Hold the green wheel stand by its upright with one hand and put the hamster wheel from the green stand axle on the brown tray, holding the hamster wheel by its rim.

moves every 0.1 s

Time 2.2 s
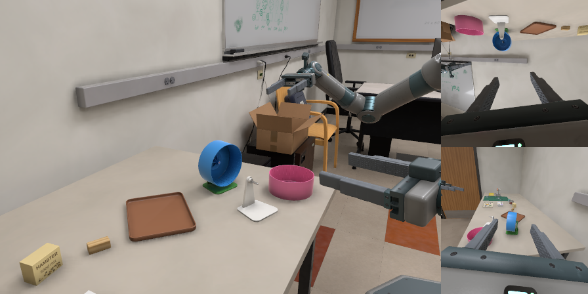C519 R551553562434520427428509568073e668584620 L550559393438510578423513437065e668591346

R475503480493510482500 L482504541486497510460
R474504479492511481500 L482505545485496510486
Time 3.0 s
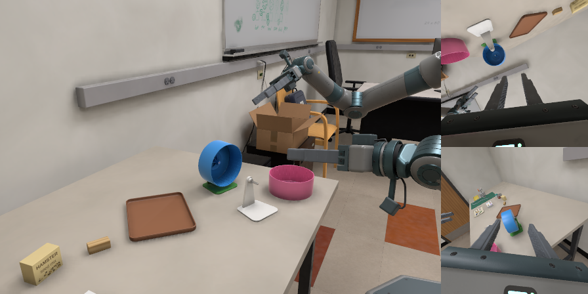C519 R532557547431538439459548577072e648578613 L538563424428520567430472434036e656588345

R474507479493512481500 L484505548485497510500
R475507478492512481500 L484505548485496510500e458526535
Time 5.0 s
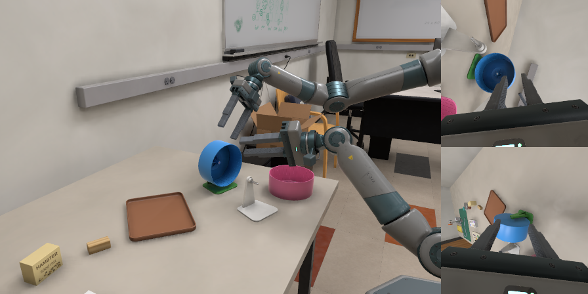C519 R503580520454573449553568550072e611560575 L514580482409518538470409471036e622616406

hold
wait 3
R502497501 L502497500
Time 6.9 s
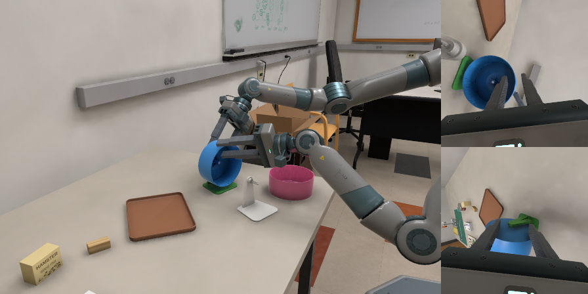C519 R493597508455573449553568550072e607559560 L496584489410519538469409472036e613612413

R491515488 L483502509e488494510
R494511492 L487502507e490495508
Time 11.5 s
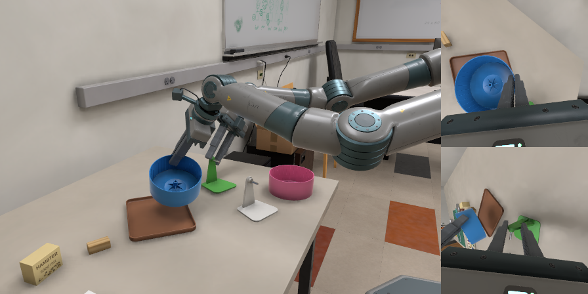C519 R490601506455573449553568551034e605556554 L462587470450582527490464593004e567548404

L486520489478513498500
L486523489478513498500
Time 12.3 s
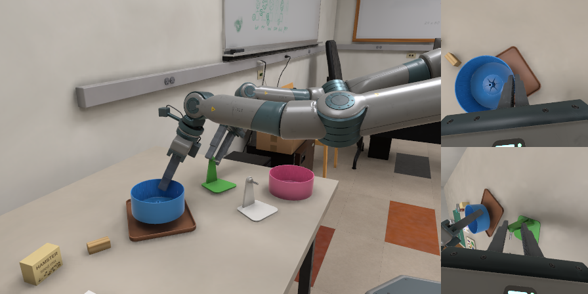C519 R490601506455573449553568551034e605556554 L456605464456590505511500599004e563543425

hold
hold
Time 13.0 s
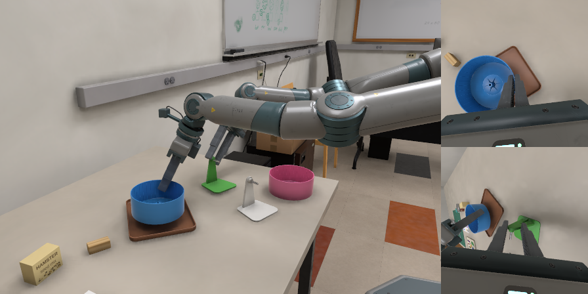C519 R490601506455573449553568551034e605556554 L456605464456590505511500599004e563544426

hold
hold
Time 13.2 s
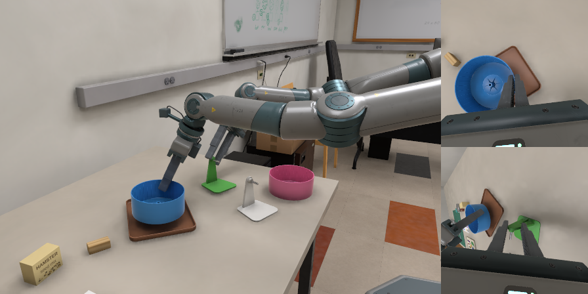C519 R490601506455573449553568551034e605556554 L456605464456590505511500599004e563544426

L502504500499500498500
L502510500499500497500
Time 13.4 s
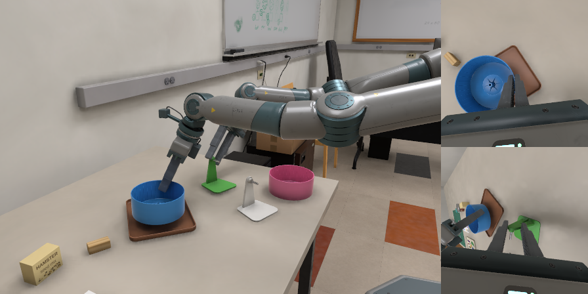C519 R490601505455573449553568551034e605556554 L456606464457590505511500599004e563544426

L502514500500500496500
L503514500
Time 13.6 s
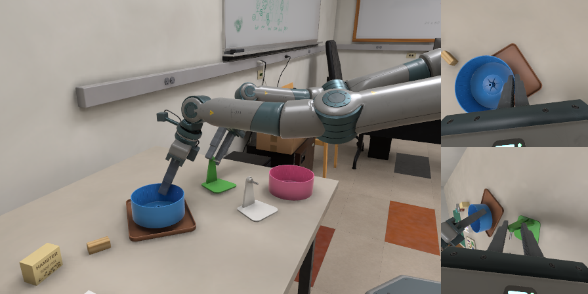C519 R490601506455573449553568551034e605556554 L456608464459591505511500599004e563543430

L503511500
L504508500
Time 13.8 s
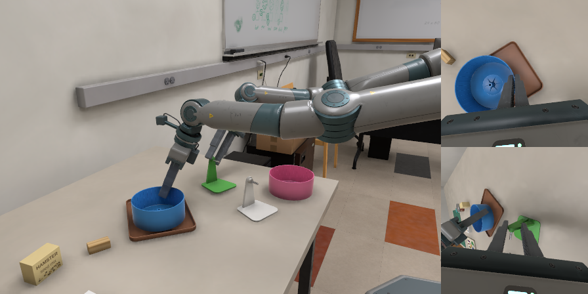C519 R490601506455573449553568551034e605556554 L456611464460591505511499599004e563543432

L503504500499500500500
hold
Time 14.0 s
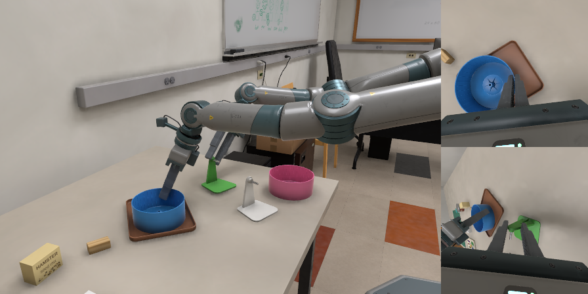C519 R490601505455573449553568551034e605556554 L456611464460592505511500599004e563544432

hold
hold
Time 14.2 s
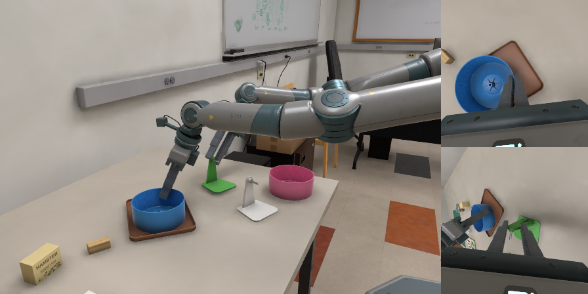C519 R490600506455573449553568551033e605556554 L456611464460592504511500599004e563544433

hold
L503499500500500500532
hold
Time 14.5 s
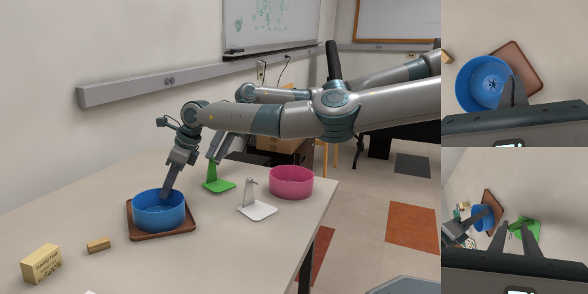C519 R490601506455573449553568551034e605556554 L456611464460592504511500599004e563544433

hold
hold
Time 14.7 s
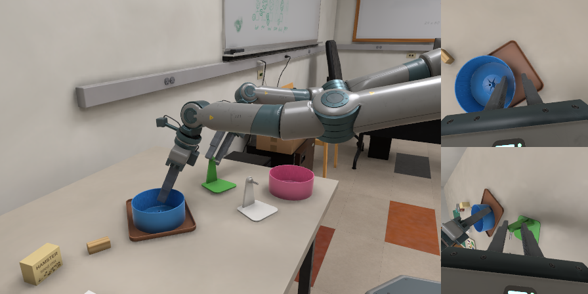C519 R490601506455573449553568551034e605556554 L456612464460592504511500599036e563544433

L505493500
L509484500
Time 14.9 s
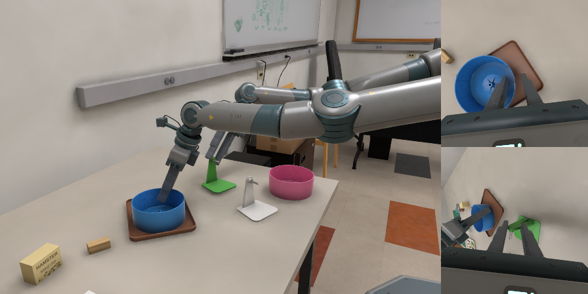C519 R490601506455573449553568551034e605556554 L456611464460592504511500599036e563544432

R503503501500500500533 L515470499
L521455498e499490463
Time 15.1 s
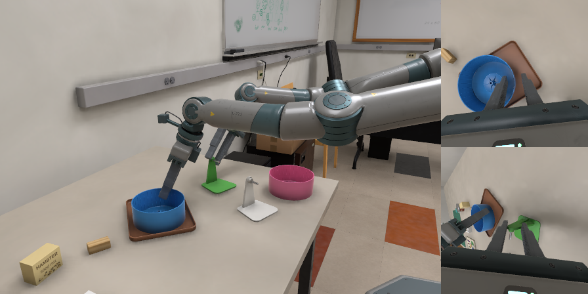C519 R490601506455573449553568551051e605556554 L458608464460591504511500599036e563544427

R502500500 L523443497
L523435498
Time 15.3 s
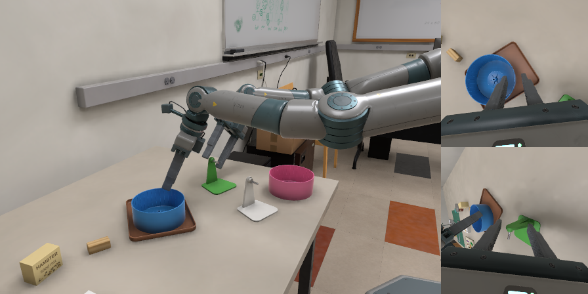C519 R490602506455573449553568551067e605556554 L461599463460591504511500599036e563542419

R505493503 L520439499
R509487509 L515449500
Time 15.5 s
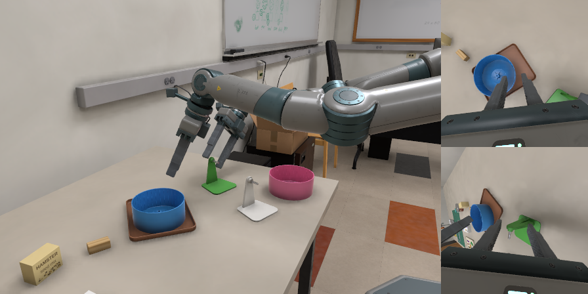C519 R490601505455573449553568551067e605556554 L464589463459591504511500599036e563538415

R515477516 L509464500
R522466523 L505479501
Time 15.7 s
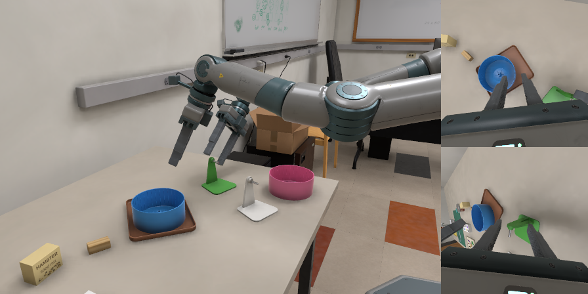C519 R492598508454573450553568551067e606558558 L466582463460591504511500599036e563536413

R525456527
R526449527499500500500e508500533
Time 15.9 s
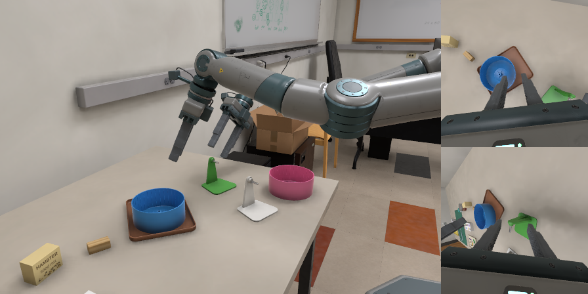C519 R495592512454573450553568551067e608560564 L466580463460592504511500599036e563535413

R522449522
R516456516
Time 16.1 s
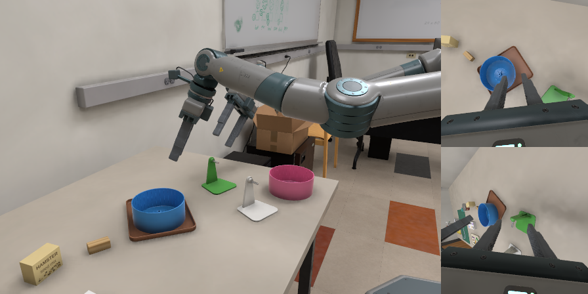C519 R499584516454573449553568550067e610560570 L466580463460592504511500599036e563534413

R510468510
R506481505
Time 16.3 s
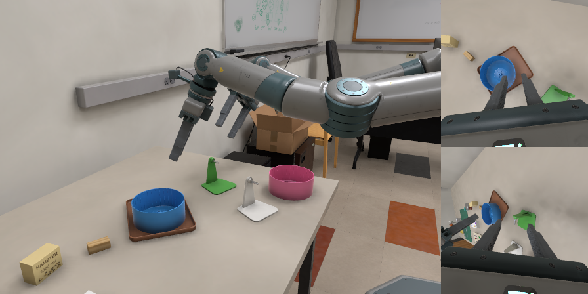C519 R501578518454573449553568550067e610558572 L466580463460592504511500599036e563534413

L502499500
hold
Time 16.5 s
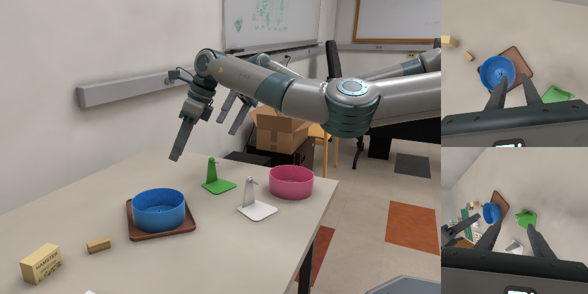C519 R501576518454573449553568550067e609557573 L466580463460592504511500599036e563534413

hold
hold
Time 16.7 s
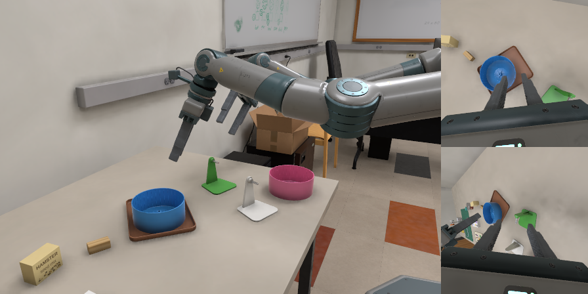C519 R501576518454573449553568550067e609557573 L466580463460592504511500599036e563535413

hold
hold
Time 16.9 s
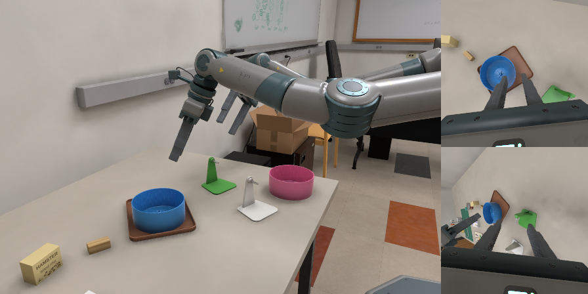C519 R501576518454573449553568550067e609557573 L466580463460592504511500599036e563535413

hold
hold
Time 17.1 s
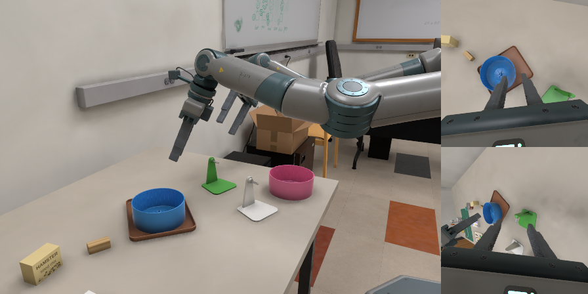C519 R501576518454573449553568550067e609557573 L466580463460592504511500599036e563535413

hold
hold
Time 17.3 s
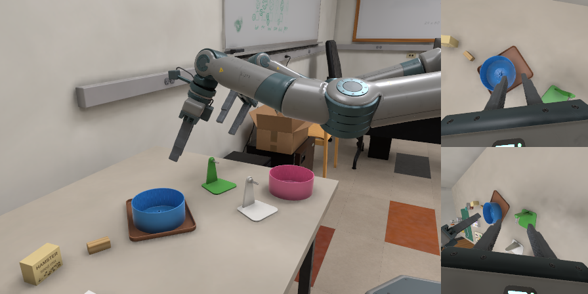C519 R501576518454573449553568550067e609557573 L466580463460592504511500599036e563535413

done
